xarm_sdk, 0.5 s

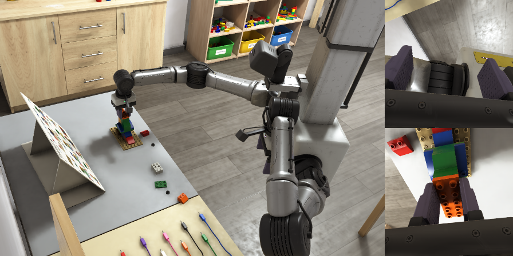R 683 -317 123, 0 0 -100, 86 51 0, 31. L 200 221 427, 1 1 -100, 1 -100 -1, 94. Base. Camera 526 1004 1182, -9 -76 -64, -99 2 11
right.set_servo_cartesian([682.6, -317.5, 122.7, 179.9, 0.0, 120.6])
right.set_gripper_position(278)
left.set_servo_cartesian([200.3, 221.1, 426.7, -179.4, -0.4, 0.5])
left.set_gripper_position(850)
base.move(0.0, 0.0, 0.0)

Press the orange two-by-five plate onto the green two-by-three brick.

right.set_servo_cartesian([681.3, -317.8, 122.5, 179.9, 0.0, 120.6])
right.set_gripper_position(378)
left.set_servo_cartesian([199.4, 221.8, 427.2, -179.4, -0.3, 0.5])
